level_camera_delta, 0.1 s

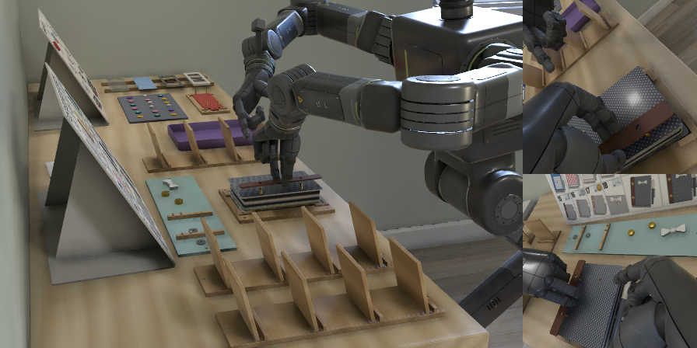R 15 405 1483, 53 46 -71, -84 34 -41, 72, tips 15 -12 123, 16 105 124, 6 44 74, -10 40 66, -22 40 59. L 39 476 1333, -1 100 0, 26 1 -96, 15, tips 15 -32 124, 23 -62 125, 6 -61 125, -10 -43 56, -22 -42 51. Base. Camera 531, 0 33 94, 100 0 0

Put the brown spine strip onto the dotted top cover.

R500500500t500500500i500500500m500500500r500500500l500500500 L501501497500501501485t501484495i499506498m499509496r499500500l500500500 B500500500
